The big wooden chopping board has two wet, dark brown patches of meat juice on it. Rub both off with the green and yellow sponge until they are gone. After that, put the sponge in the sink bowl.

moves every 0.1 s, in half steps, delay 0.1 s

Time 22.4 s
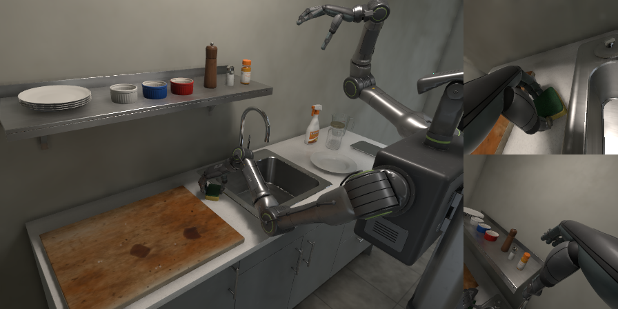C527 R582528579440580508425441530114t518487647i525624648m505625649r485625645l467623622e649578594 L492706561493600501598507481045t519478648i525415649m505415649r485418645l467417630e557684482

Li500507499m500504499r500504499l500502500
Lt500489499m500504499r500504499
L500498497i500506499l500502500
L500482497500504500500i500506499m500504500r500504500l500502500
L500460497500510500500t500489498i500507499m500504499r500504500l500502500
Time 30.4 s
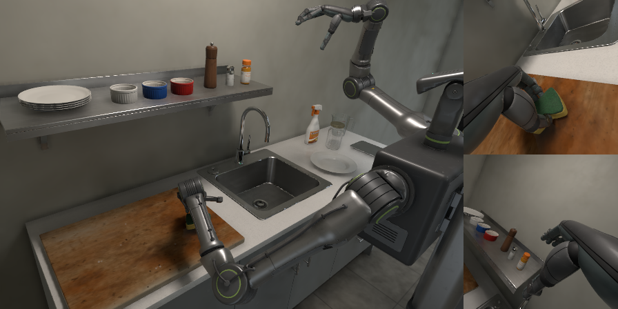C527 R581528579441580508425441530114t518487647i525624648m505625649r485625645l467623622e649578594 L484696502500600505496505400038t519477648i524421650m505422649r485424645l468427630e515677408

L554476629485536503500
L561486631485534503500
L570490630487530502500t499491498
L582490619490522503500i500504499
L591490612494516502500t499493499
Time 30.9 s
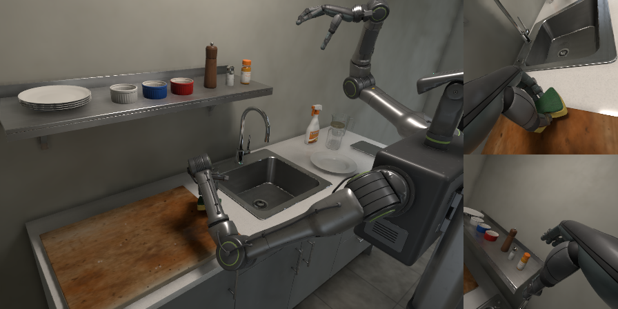C527 R581528579441580508425441530114t518487647i525624648m505625649r485625645l467623622e649578594 L494692526499600496475496403036t519476649i524421649m505422649r485424645l468427630e521678442

L599490606496510501500
L601492605t500491499
L603492603498504501500
L601492602498504501500t500491499
L601492602
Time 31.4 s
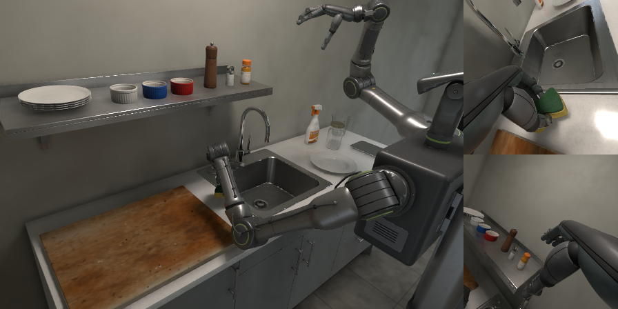C527 R582528578441580509425441530114t518487647i525624648m505625649r485625645l467623622e649578594 L513691546498600493469493405037t519477649i524421649m505422649r485424645l468427630e535680465

L603492601498504501500t499492499i500503500
L603492601
L603492601500504500500t499492499
L602492599500504500500
L600494596500504500500t499493499
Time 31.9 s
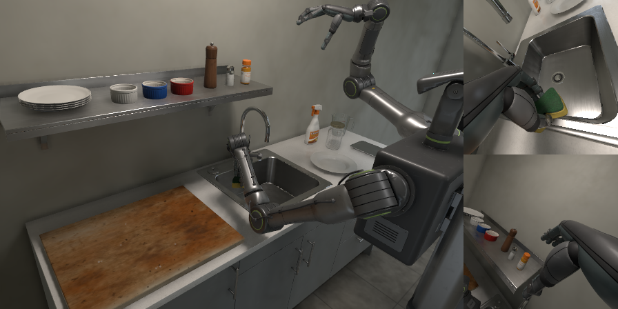C527 R582528579440580509425441530114t518487647i525624648m505625649r485625645l467623622e649578594 L532690566498600492467492406038t519477649i524420650m505422649r485424645l468427630e551678484

L590494586
L575494572501504502500
L553494548501502502500
hold
hold
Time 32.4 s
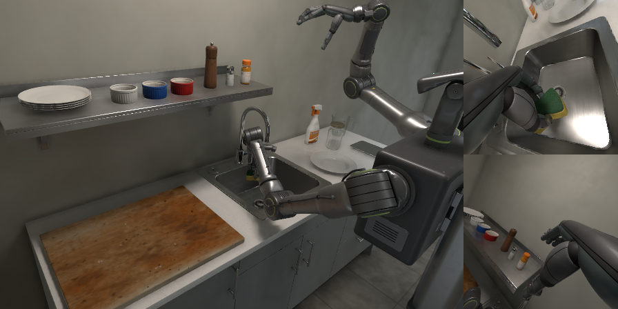C527 R582528579440580508425441530114t518487647i525624648m505625649r485625645l467623622e649578594 L548689582497600491465491407039t519478649i524420650m505422649r485424645l468427630e561674494

L503498500
hold
hold
hold
hold
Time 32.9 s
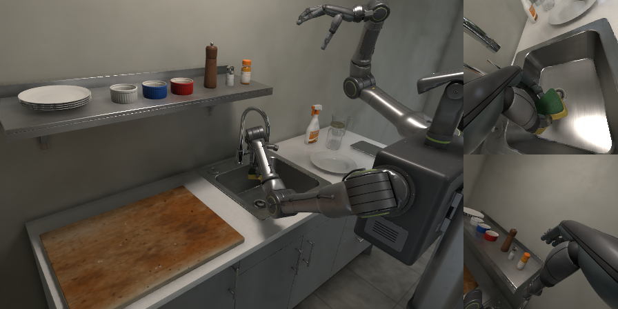C527 R582528579440580508425441530114t518487647i525624648m505625649r485625645l467623622e649578594 L548689582497600492465491407039t519478649i524420650m505422649r485424645l468427630e562673494

L499498496
L498498494
hold
hold
hold
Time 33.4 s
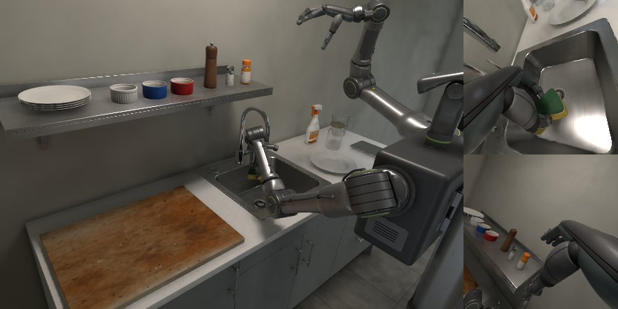C527 R582528579440580508425441530114t518487647i525624648m505625649r485625645l467623622e649578594 L548689582497600492465491407039t519478649i524420650m505422649r485424645l468427630e562674494

L500520497
L500544497
L500580497
L500602497
L500622497
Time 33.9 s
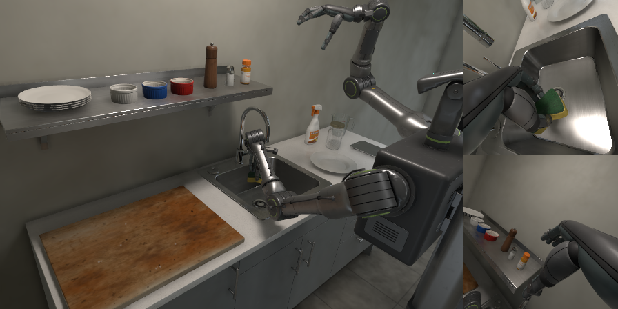C527 R582528579440580508425441530114t518487647i525624648m505625649r485625645l467623622e649578594 L548697582497600492465491407039t519478649i524420650m505422649r485424645l468427630e564677492

L499632496
L499636496
L499636496
L502636496
L502632496m500501500
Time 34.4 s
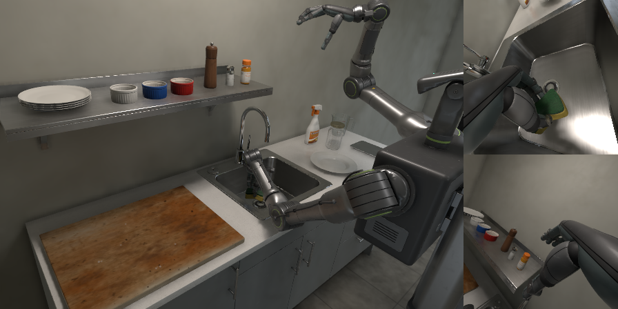C527 R582528579440580508425441530114t518487647i525624648m505625649r485625645l467623622e649578594 L547725582497600491465491407039t519478649i524420650m505422649r485424645l468427630e568684487

L502618496t499494499i501501499m500499500r501499500l499496500
L500600497t499496499i501496499m500495500r500493500l499490500
L500578497t499497499i500494499m500492499r500490499l500486500
L500560497i500495499r500492499l500488500
L501538494m500496499r501494499
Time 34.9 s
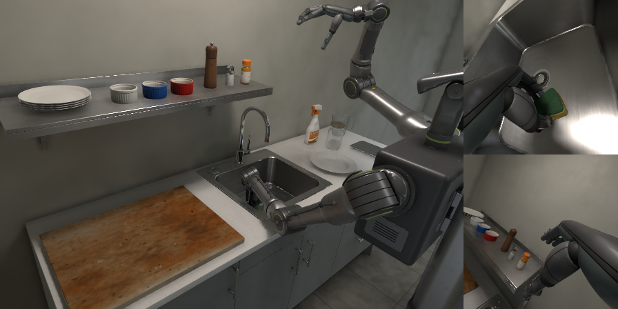C527 R582528579440580508425441530114t518487647i525624648m505625649r485625645l467623622e649578594 L548745582497600491465491407049t518479648i525413649m504413649r485413645l467413630e569686486

Lt500494499i500500499
Lt500494499
L500500497i499500500m501500500l500501500
Lt500492499i500503500m500502500r500505500l500503500
Lt500488499i500505500m500503500r500506500
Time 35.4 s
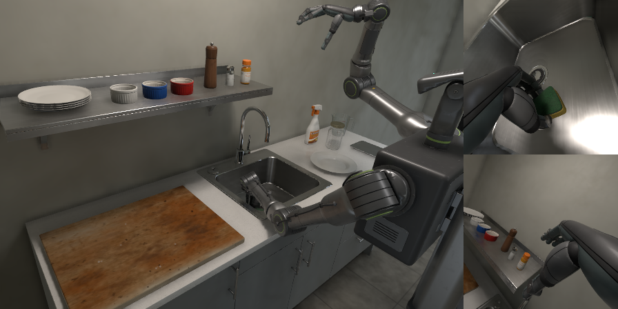C527 R582528579440580508425441530114t518487647i525624648m505625649r485625645l467623622e649578594 L548748582497600492465491407050t518478648i525410649m505410649r486411644l467412630e569686485

Lt501487498i500506499
Lt500499501i500496502m500494501r499494502l500492500
L500496497t499522502i500478502m500478501r500478502l499478498
Lt499534500i500466500m500466500r500472501l498469494
L500492497t500530498i500471497r500471498l500475493
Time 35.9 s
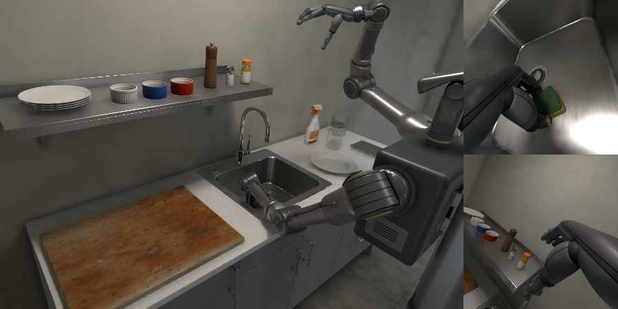C527 R582528579440580508425441530114t518487647i525624648m505625649r485625645l467623622e649578594 L548748582497600492465491407072t518487650i525398652m504398651r485400647l466398630e569686485

L500476497t500520496i500485497m500484498r500481498l501487495
L500454497502500499500t500508498
L502422496506500498500i500499500l500498499
L502392496508500497500
L499368496509500496500
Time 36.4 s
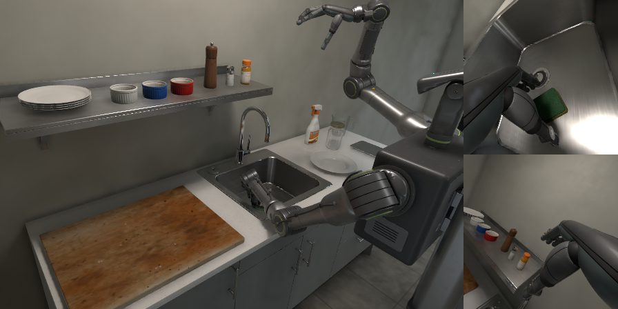C527 R582528579440580508425441530114t518487647i525624648m505625649r485625645l467623622e649578594 L548740582497600494465493406115t518513647i525376648m504375649r485375645l467379623e569687484

L499356496509500496500l500499499
L499350496509500496500
L499346496509500496500l500499500
L499346496509500496500l500499500
L501346492509500496500
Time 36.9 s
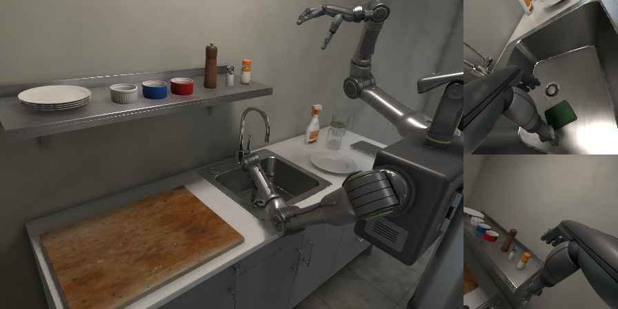C527 R582528579440580508425441530114t518487647i525624648m505625649r485625645l467623622e649578594 L548713582500600501465500406115t518513647i525376648m504375649r485375645l467377622e566685485

L511354482509502496500
L524366468508500497500
L534396455505500496500
L538428450503500498500
L529460462
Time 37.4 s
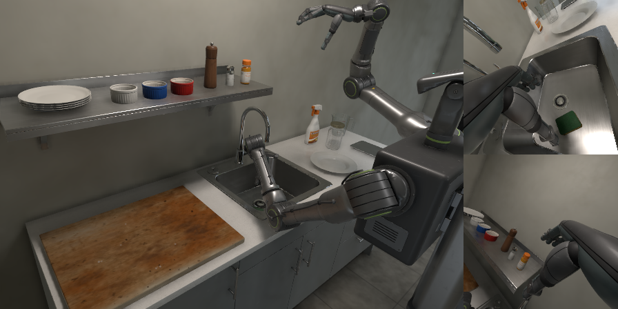C527 R582528579440580508425441530114t518487647i525624648m505625649r485625645l467623622e649578594 L551688578502600506466507406115t518513647i525376648m504375649r485375645l467377622e564683487

L518482477
hold
hold
hold
hold
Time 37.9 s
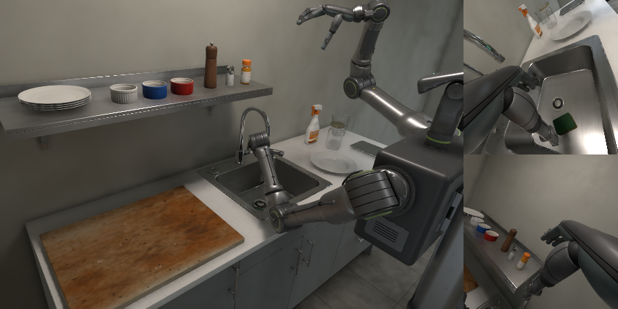C527 R582528579440580508425441530114t518487647i525624648m505625649r485625645l467623622e649578594 L554685574502600507465507406115t518513647i525376648m504375649r485375645l467377622e565683486

hold
hold
hold
hold
hold
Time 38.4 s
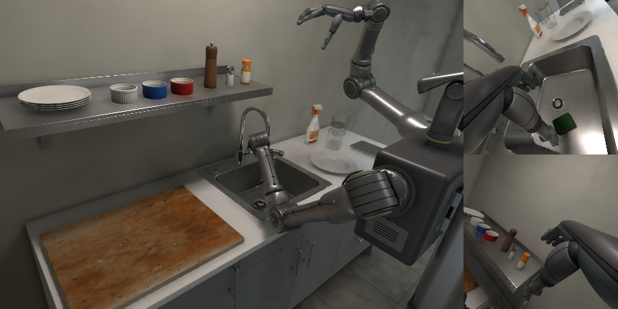C527 R582528579440580508425441530114t518487647i525624648m505625649r485625645l467623622e649578594 L554684574502600507465507406115t518513647i525376648m504375649r485375645l467377622e565683486

hold
hold
hold
hold
hold
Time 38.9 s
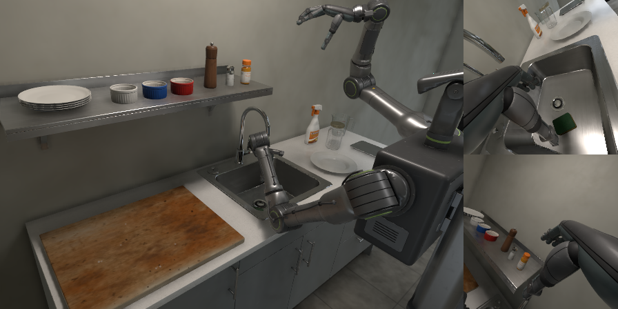C527 R582528579440580508425441530114t518487647i525624648m505625649r485625645l467623622e649578594 L554684574502600507465507406115t518513647i525376648m504375649r485375645l467377622e565683486

hold
hold
hold
hold
hold
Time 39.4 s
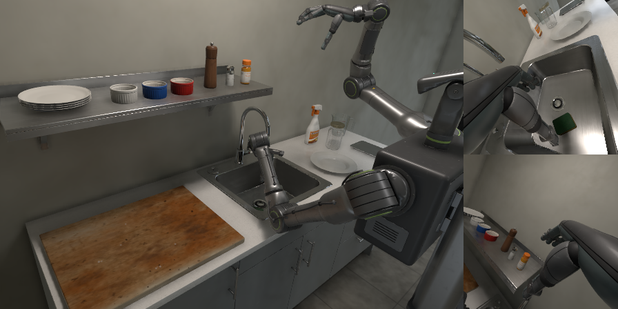C527 R582528579440580508425441530114t518487647i525624648m505625649r485625645l467623622e649578594 L554684574502600507465507406115t518513647i525376648m504375649r485375645l467377622e565683486

done
